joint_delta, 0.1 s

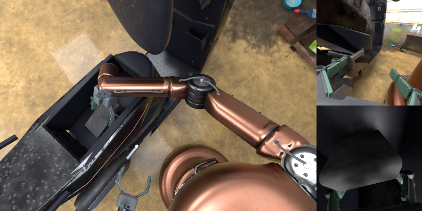R joints 74 11 -50 61 84 -73 -50, 669 176 548, -24 57 -79, -97 -21 14, 119. L joints -24 25 -6 91 -56 53 -137, 341 219 433, 56 -78 -28, -82 -55 -14, 138. Torso joints 159. Camera 435 -2 1488, 11 -8 -99, -60 -80 -1

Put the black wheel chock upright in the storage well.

R503503502506502495506500
